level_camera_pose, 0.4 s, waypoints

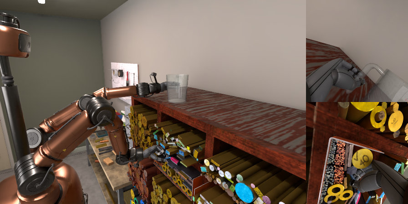R 64 488 764, 84 34 -42, 54 -55 64, 1, tips 12 31 104, 19 43 105, 5 46 105, -8 35 48. L 148 152 1018, 97 -5 -23, -23 -2 -97, 4, tips 12 -29 105, 17 -46 105, 3 -46 105, -10 -46 103. Camera 874, 0 25 97, 100 0 0
R516622441584534458554445564001t500500500i500500500m500500500r500500500 L537538504597495477477498403004t500500500i500500500m500500500r500500500

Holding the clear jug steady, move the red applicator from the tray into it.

R515620441584534458554445564000t500509497i500498499m500495498r500501499 L537538504597496475475500403000t501486495i500506498m500504498r500502499
